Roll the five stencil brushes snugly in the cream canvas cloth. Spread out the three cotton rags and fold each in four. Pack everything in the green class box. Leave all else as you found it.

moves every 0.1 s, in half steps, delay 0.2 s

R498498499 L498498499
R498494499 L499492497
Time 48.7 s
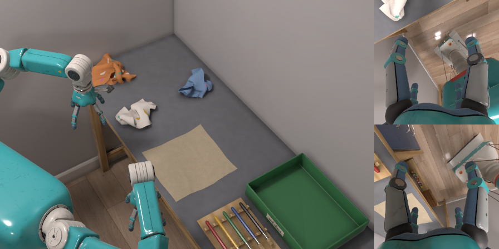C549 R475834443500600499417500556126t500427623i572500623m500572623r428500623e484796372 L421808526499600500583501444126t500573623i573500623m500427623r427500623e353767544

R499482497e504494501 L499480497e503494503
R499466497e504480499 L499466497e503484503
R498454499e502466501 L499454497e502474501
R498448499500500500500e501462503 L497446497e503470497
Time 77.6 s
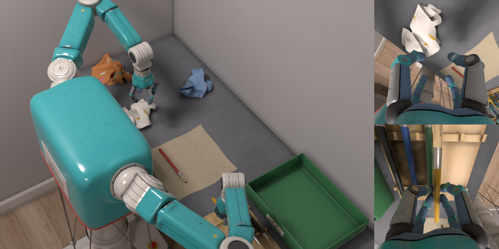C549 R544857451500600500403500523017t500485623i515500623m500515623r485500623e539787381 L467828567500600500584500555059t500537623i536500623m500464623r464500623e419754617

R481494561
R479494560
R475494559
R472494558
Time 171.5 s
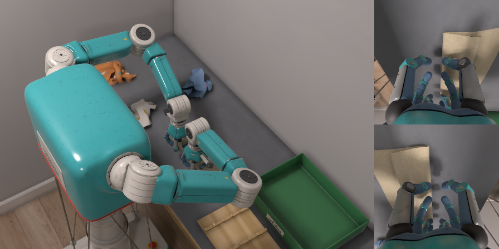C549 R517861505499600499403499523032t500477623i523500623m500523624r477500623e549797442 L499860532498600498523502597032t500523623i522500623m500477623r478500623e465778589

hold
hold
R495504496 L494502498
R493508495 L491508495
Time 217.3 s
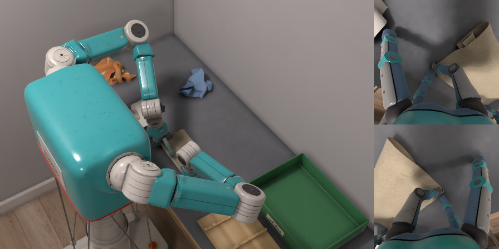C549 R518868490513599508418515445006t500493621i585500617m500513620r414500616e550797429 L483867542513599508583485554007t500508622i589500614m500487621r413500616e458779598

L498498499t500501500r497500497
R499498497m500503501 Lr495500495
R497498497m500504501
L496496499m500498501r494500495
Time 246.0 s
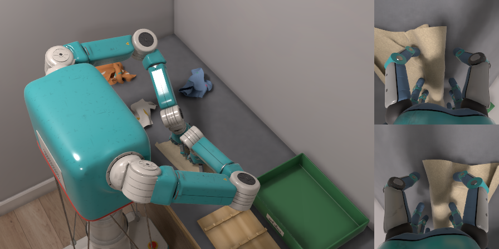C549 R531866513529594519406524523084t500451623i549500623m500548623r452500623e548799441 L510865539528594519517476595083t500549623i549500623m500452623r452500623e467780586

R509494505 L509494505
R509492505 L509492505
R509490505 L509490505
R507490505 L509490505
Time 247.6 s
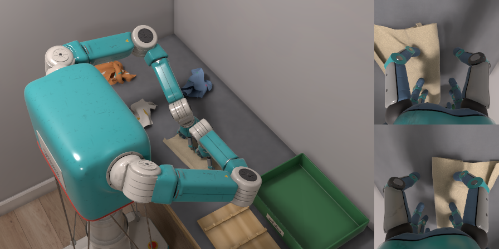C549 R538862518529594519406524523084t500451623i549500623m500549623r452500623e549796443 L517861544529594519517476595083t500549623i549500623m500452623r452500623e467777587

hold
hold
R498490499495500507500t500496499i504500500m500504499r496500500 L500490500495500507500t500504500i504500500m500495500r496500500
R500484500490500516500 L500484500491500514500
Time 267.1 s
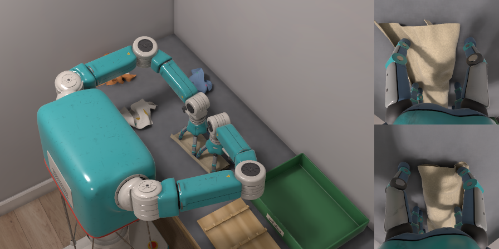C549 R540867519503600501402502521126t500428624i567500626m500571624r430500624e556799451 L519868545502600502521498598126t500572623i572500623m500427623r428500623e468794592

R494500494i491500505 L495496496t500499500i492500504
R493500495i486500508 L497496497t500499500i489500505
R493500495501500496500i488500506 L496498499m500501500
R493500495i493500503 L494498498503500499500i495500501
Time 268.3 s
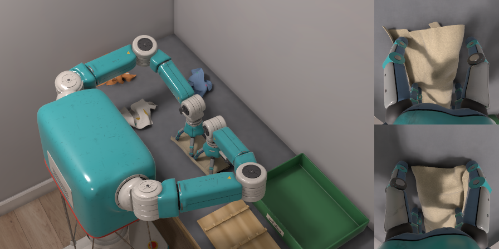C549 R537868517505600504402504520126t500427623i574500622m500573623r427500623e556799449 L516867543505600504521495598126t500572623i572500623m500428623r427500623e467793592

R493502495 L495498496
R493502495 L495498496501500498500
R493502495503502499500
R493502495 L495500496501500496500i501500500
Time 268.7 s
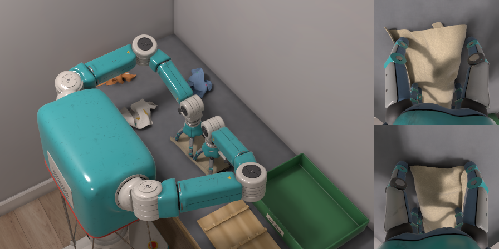C549 R537867517507600504402506520126t500427623i572500624m500572623r427500623e556799449 L516867543506600504521494598126t500572623i571500624m500428623r427500623e467792593

R493502495i498500501
R491502495504502499500 L493498495
Ri499500500 Li501500500
R493502495i500500499 L494500498
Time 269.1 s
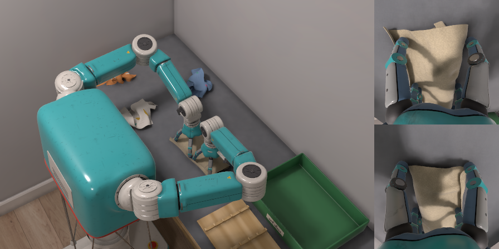C549 R536867516507600504402506520126t500427623i570500624m500572623r427500623e556798449 L515867542507600505521493598126t500572623i572500624m500428623r427500623e467792592

R495502496503500499500i501500500
L496500499501500498500i501500499
Ri502500500 Li502500499
hold
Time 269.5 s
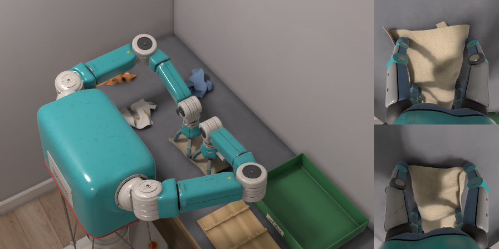C549 R535867516508600504402507520126t500427623i570500624m500572623r427500623e556798448 L514867542507600505521493598126t500572623i572500624m500428623r427500623e467792593

Ri503500499
R499498497 L500494500i502500499
R499488497i504500498 L500484500i502500499
R500476500502502501500 L502474501
R502468501499500502500e501480498 L502468501497500501500i499500500
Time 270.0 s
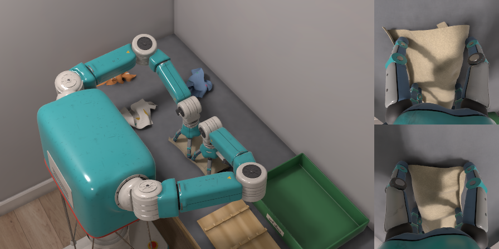C549 R535867516508600504402507520126t500427623i571500624m500572623r427500623e556798448 L514867542507600506521493598126t500572623i573500623m500428623r427500623e467792593

R504468501496500505500i500500501e499482502 L503468503495500507500i499500500
R505470504495500509500i499500501e499486504 L507470505495498509500
R505476504495500507500e499490504 L506476502495500507500
Ri499500500e499498502
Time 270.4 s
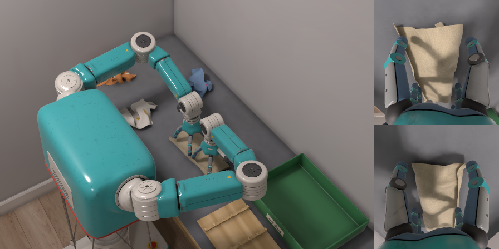C549 R536862516506600503402505520126t500427623i574500623m500572623r427500623e556795448 L515861542506600504521495598126t500572623i573500623m500428623r427500623e466789593

hold
hold
hold
hold
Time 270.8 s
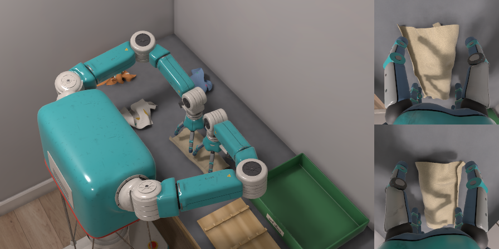C549 R536859517503600502402502520126t500427623i573500623m500572623r427500623e556794448 L516858543502600502521498598126t500572623i573500623m500428623r427500623e466789593

R500498500t500505500i495500500m500495500r505500500 L500496500t500494500i494500500m500505500r505500500
R502498501499500502500t500512500i488500500m500488500r512500500 L502496501t500487500i487500500m500512500r512500500
R502498501t500511500i489500500m500489500r511500500 L504498501t500488500i488500500m500511500r512500500
R501498503t500509499i490500499m500489499r510500499 L502498501499500502500t500491500i489500500m500511500r511500500
R501498503t500506500i490500500m500489500r511500500 L501498503t500494500i488500500m500511500r511500500
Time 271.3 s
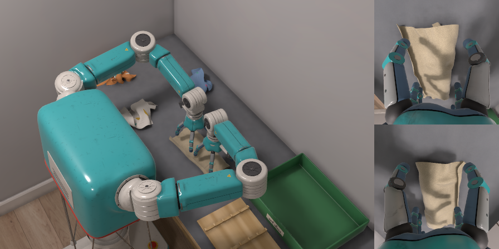C549 R537859517502600501402502520120t500433624i567500624m500566624r433500624e556794449 L516858543502600502521498598119t500566623i566500623m500434624r433500624e466789593

R502498501t500505500i489500500m500489500r511500500 L503498503t500496500i488500500m500511500r511500500
R502498501t500505500i489500500m500490500r511500500 Lt500496500i490500500m500510500r511500500
R504498501499500502500t500506500i496500500m500495500r504500500 L502498501t500494500i495500500m500504500r504500500
Rt500508500i496500500m500496500r504500500 L502498501497500501500t500492500i497500500m500504500r504500500
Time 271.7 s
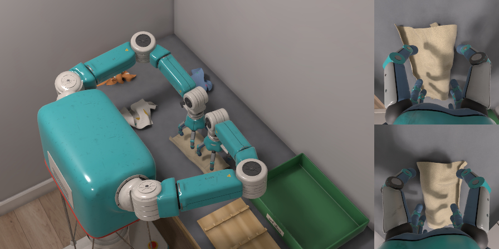C549 R537859517502600501402502520096t500443623i554500623m500553623r447500623e556794449 L517858543502600501521498598095t500556623i551500623m500447624r447500623e467789593

R501498503t500501500i498500500m500498500r502500500 L503498503t500502500i497500500r503500500
R501498503t500501500i491500499m500491499r509500499 L503498503t500499500i490500499m500510499r510500499
R502498501t500501500i498500500m500499500r501500500 Lt500497500i499500500m500501500r501500500
R502496501t500505500 L502498501t500494500i502500500m500499500
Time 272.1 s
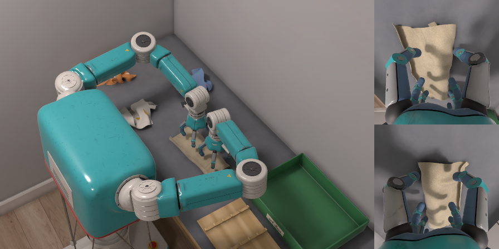C549 R538860518501600501402501520083t500450623i548500623m500547623r453500623e556795449 L518859544501600500521500598083t500550623i546500623m500453624r453500623e467790593

R502496501499500502500t500502500i499500500m500499500r501500500 L504498501
R501498503t500503500i501500500m500502500r499500500
R501498503 L502498501499500502500
R502498501 L501498503
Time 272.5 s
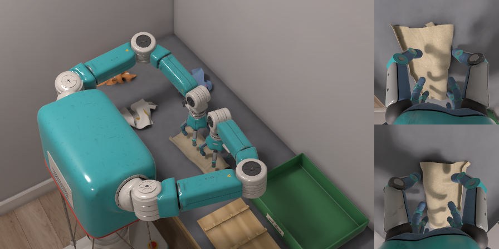C549 R539859518500600501402500520078t500453623i544500623m500544623r455500623e556795449 L518859544501600500521500598078t500546623i544500623m500455623r455500623e467790593

R502498501 L501498503
R502498501i501500500
hold
hold
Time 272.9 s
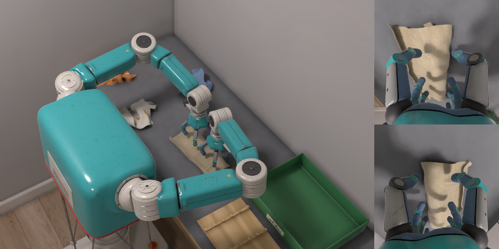C549 R539860519500600500402500520078t500454623i545500623m500546623r455500623e556795450 L519859545500600500521500598078t500546624i545500623m500455623r455500623e467790593

hold
R500502500 L500502500
R502508501497500501500 L502508501
R501512503 L504512501499500502500
R501510503 L504512501
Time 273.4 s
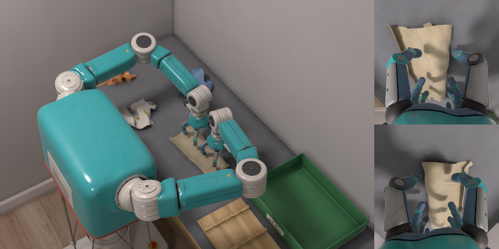C549 R540860519500600501402500520078t500454623i545500623m500546623r455500623e556795450 L519859545500600500521500598078t500546624i545500623m500455623r455500623e467790593

R502510501 L500512500
R500512500 L500512500
R500512500 L500512500
R500510500 L500512500
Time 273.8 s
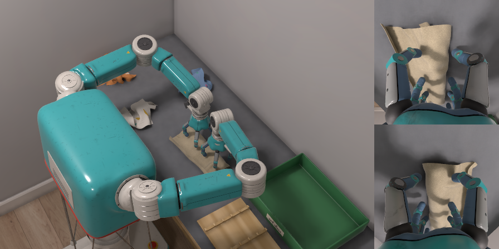C549 R540863519499600499402500520078t500454623i545500623m500546623r455500623e556797451 L520863545499600500521501598078t500546624i545500623m500455623r455500623e468793592

R498510499 L498510499
R498512499499500502500 L498510499
R498512499 L498512499
R500512500 L500512500499500502500
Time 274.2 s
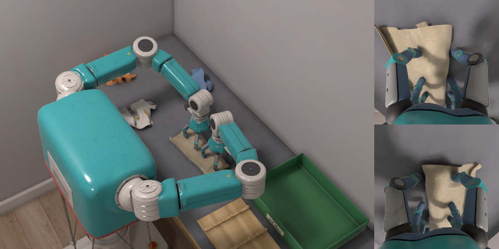C549 R540866519499600499402499520078t500454623i545500623m500546623r455500623e556799451 L520866546499600500521501598078t500546624i545500623m500455623r455500623e468794592

R500506500m500498501
L500502500500500500500
Rm500496500
Rm500496500
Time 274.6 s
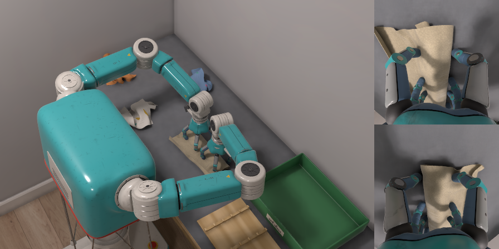C549 R540868519498600499402499520080t500454623i545500623m500548623r455500623e556800451 L520867545498600499521501598078t500546624i546500623m500454623r454500623e468796592

Rt500504500i496500500m500495500r504500500 Lt500496500i496500500m500504500r504500500
Rt500512500i488500500m500488500r512500500 Lt500488500i488500500m500512500r512500500
Ri488500500
Rt500512500i488500500m500500499r512500500 Lt500488499i496500500m500508500r504500500
R503502499500502500500t500513500i488500500r500500499 Lt500496499i495500500m500505500r505500499
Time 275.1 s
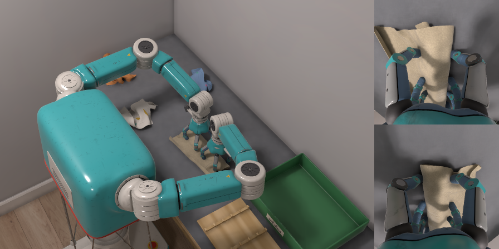C549 R540868520499600499402499520073t500460624i539500623m500547623r459500623e556800451 L520867545498600499521502598072t500541624i545500623m500456623r456500624e468796592

Rt500501499i487500500r499500499 Lt500492498i488500499m500511499r511500498
Rt500505498i496500499m500494500r505500499 Lt500488497i483500497m500517497r516500497
Rt500509497i491500497m500487500r512500498
Rt500513497i486500495m500482499r518500497
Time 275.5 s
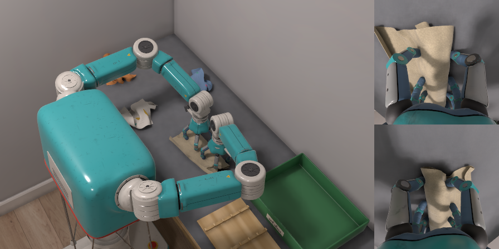C549 R541868519499600499402499520073t500463624i531500624m500550622r460500623e556800451 L520867545498600499521502598071t500541624i546500623m500456623r457500623e468796592

Rt500513497m500481499r517500496 Li484500498
R497500501 Li484500498r515500498
hold
Ri488500496
hold
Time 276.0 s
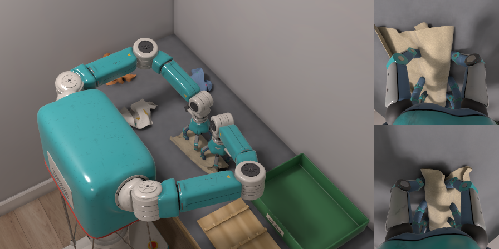C549 R541868519499600499402499520069t500466623i529500623m500549623r464500623e556800451 L520867545498600499521502598069t500540623i544500623m500457623r458500623e468796592

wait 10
R497496501 L500500500
R497492501 L500496500
R499490504 L500492500
R499486504t500511497 L500488500r515500497
R499488502t500507498i495500498m500486499r509500498 L502490501t500490498i487500498m500513498r512500498
R502492501t500505499i498500500r506500499 L501494503i492500499m500509499r508500499
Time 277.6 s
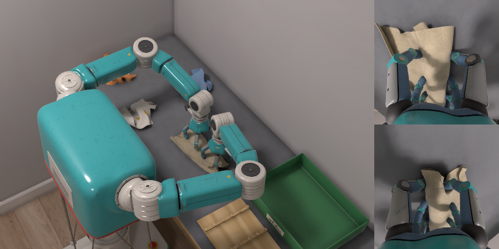C549 R541867519498600499402498520065t500470623i524500621m500548623r468500622e556799451 L520866545498600499521502598065t500539623i541500623m500460623r460500623e468795592

R503494499t500504499i498500500m500490499r505500499 L499494502t500493499i493500499m500508499r507500499
R501490498i497500500 L497492501i495500500
R501488498t500504499i495500499m500493499r506500499 L500488500t500494499i494500499m500507499r507500498
R500486500t500505499i494500498m500494499r506500499 L501486498t500493499i493500499m500507499r508500499
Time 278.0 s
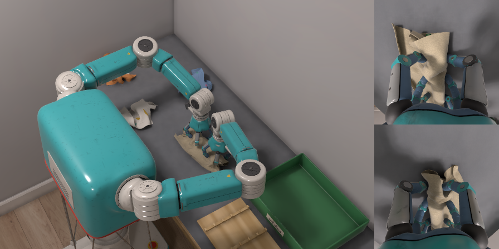C549 R541865520498600499402498520049t500475621i521500621m500537622r473500621e556798451 L520864546498600499521501598048t500531622i532500621m500469621r469500622e468794592

R500486500t500505499i494500498m500493499r507500499 L500486500t500493499i492500499m500508499r508500499
R500488500t500506499i493500498m500492499r507500498 L500488500t500493498i491500498m500508498r508500498
Rt500505499i493500498m500493499r507500498 L500492500t500494499i492500498m500508498r507500498
Rt500505499m500494499 Lt500495499i494500498r506500498
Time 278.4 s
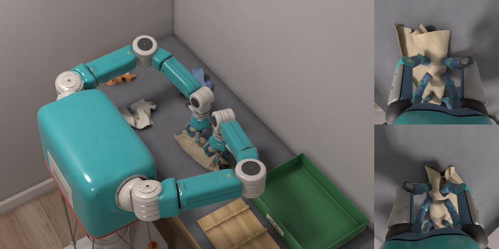C549 R541863520498600499402499521036t500480620i515500619m500529621r480500620e556797451 L521862546498600499521501598032t500523621i524500620m500477620r477500620e468793592

R498496499t500504499i495500499m500495499r505500499 Lt500496500i495500499m500505499r505500499
Rt500503500 Lt500499501i500500501m500500501r500500501
Rt500503500i496500500m500497500r504500500 Lt500502502i504500503m500496503r496500503
Ri498500500r502500500 Lt500501501i503500502m500497502r497500502
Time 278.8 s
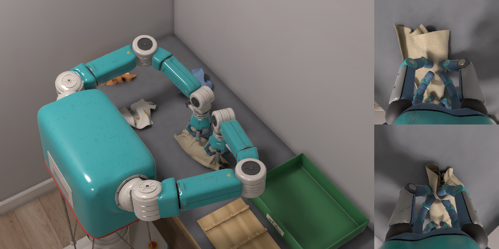C549 R541862520498600499402499521022t500486619i508500618m500522620r487500618e556797451 L521862546498600499521501598019t500517620i517500619m500484619r484500619e468793592

Rt500500501i500500501m500501501r499500501 Lt500500501m500499501
Ri502500502m500503501r497500502
Rt500499502i503500503m500504502 Lr501500500
Rt500499501i503500502m500504501r497500502 Li500500501r500500501
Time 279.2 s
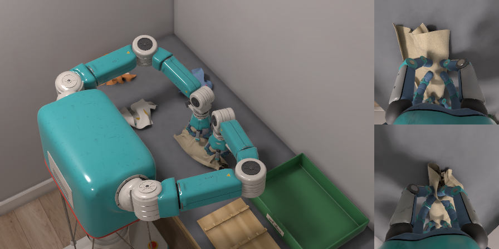C549 R541862520498600499402499521020t500487620i507500618m500521620r488500619e556797451 L521862546498600499521501598023t500518621i519500621m500481621r481500621e468793592

Rt500499501i502500502m500503501
Rt500499501i502500502r498500502 Lt500499500
Rm500502501r498500501 Lr501500500
Ri502500501r498500501 Li499500500
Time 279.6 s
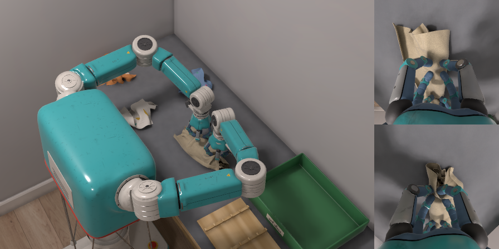C549 R541862520498600499402499521026t500486621i510500621m500525622r485500621e556797451 L521862546498600499521501598022t500517622i519500621m500482621r481500622e468793592

Lm500500501
Rt500499501i503500501m500501500 Lt500501500i501500500r499500500
Rt500490502i513500503m500507501r490500502 Lt500510502i509500502m500491502r491500502
Rt500474502i529500503m500517501r476500502 L498496499t500524503i523500503m500477503r477500503
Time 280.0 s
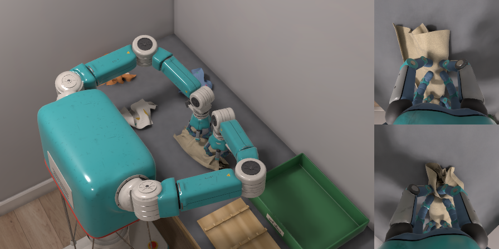C549 R541862520498600499402499521028t500485622i511500622m500527623r483500622e556797451 L521862546498600499521501598022t500517622i519500621m500481622r482500622e468792592

R499496497t500472501i535500502m500522501r469500501 L496496499t500530501i530500501m500470501r470500501
R497496497t500475499i535500500m500518500r475500500 L497496497t500524500i524500500m500476500r476500500
R497496497501500498500i521500498r485500499 L497494497501500498500t500513499
R496494499i509500498
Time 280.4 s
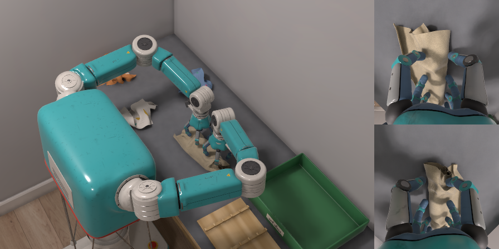C549 R541862520498600499402499521076t500456624i542500625m500546624r456500624e556797451 L521862546498600499521501598077t500546624i545500624m500456624r456500624e468792592

R496494499i502500499 L496494499
R496494499503500499500 L497494497501500498500
R497494497 L497494497
R497494497 L497494497
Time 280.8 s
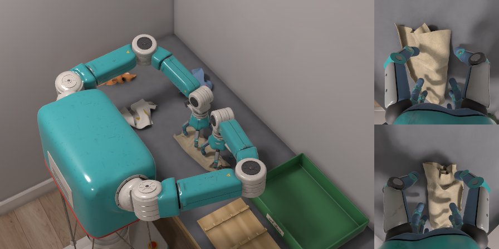C549 R541861520499600499402500521087t500450623i551500623m500551623r450500623e556796451 L520861546499600499521501598087t500550623i550500623m500450623r450500623e467792592

R497494497 L496492499
R496492499
R496492499 L498494499
R498492499 L498494499
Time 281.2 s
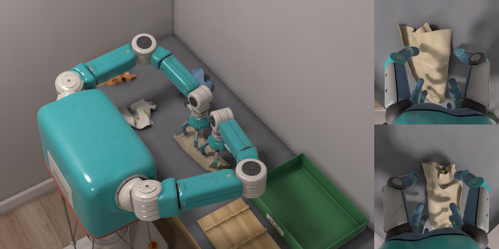C549 R540861519500600500402500521087t500450623i551500623m500551623r450500623e556796450 L520860545500600500521500598087t500551623i550500623m500450623r450500623e467791593

R499494497 L498492499
R499494497 L497492497
R497494497 L497492497
R496492499
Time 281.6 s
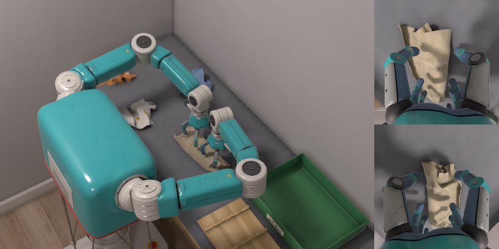C549 R540860519500600500402500521087t500450623i551500623m500551623r450500623e556795450 L520859545500600500521500598087t500551623i550500623m500450623r450500623e467791593

R498492499 L496494499
R498492499 L496492499
hold
R496494499 L498492499
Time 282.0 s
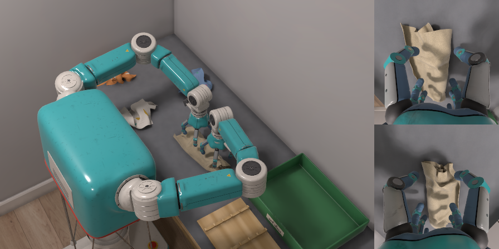C549 R540859519500600500402500521087t500450623i551500623m500551623r450500623e556795450 L519858545500600500521500598087t500551623i550500623m500450623r450500623e467790593

R499494497 L498492499
R499492497 L499492497
R498492499 L497494497
R496494499 L497494497
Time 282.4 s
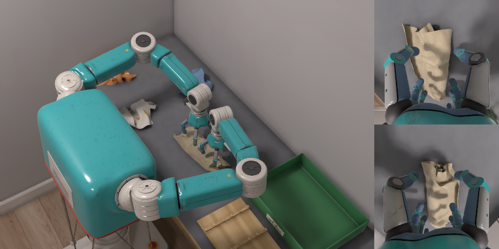C549 R540858519500600500402500521087t500450623i551500623m500551623r450500623e556794450 L519857545500600500521500598087t500551623i550500623m500450623r450500623e467790593

L498494499
R498496499
hold
hold
